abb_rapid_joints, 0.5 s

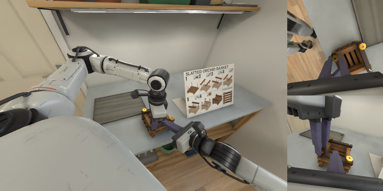R joints 70 22 -98 104 -139 16 -151, 417 183 99, 19 89 -41, 98 -21 0, 0. L joints 96 55 -99 124 91 -85 -151, 366 210 102, -1 0 -100, 64 77 0, 24. Torso joints 396. Base. Head 43 40. Camera 131 57 525, 56 52 -64, 68 -73 0
T_ROB_R: MoveAbsJ [69.9,21.8,-98.3,104.0,-139.4,15.9,-150.9], vmax, fine, tool0;
T_ROB_R: g_MoveTo 0.0;
T_ROB_L: MoveAbsJ [95.9,54.5,-98.8,124.4,90.9,-85.1,-150.5], vmax, fine, tool0;
T_ROB_L: g_MoveTo 23.9;
Set_torso [396.4];
Set_base [0.0,0.0,0.0];
Set_head [43.0,40.1];

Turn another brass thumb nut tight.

T_ROB_R: MoveAbsJ [70.1,21.6,-98.8,103.7,-139.0,16.2,-150.9], vmax, fine, tool0;
T_ROB_L: MoveAbsJ [95.8,54.6,-98.8,124.3,90.7,-85.1,-148.6], vmax, fine, tool0;
T_ROB_L: g_MoveTo 33.9;
Set_base [-0.1,0.0,0.0];
